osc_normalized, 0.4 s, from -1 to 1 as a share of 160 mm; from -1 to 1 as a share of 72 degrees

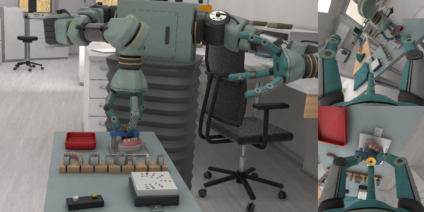R 544 39 72, 0 0 -100, -8 100 0, 32, tips 0 -24 147, 21 12 146, -21 12 147. L 534 320 242, 31 -95 -8, -88 -25 -40, 142, tips 0 82 147, 71 -41 147, -71 -41 147. Base. Camera 1608 321 381, -96 -18 -22, -20 98 6

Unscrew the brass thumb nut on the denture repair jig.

[0.000, 0.004, -0.002, 0.003, -0.003, -0.426, 0.75, 0.000, 0.047, 0.000, -0.035, -0.015, 0.001, 0.039, -0.023, 0.001, 0.000, 0.000, 0.000, 0.000, 0.000, 0.000, -1.00, 0.000, 0.000, 0.000, 0.000, 0.000, 0.000, 0.000, 0.000, 0.000, 0.000, 0.000, 0.000]
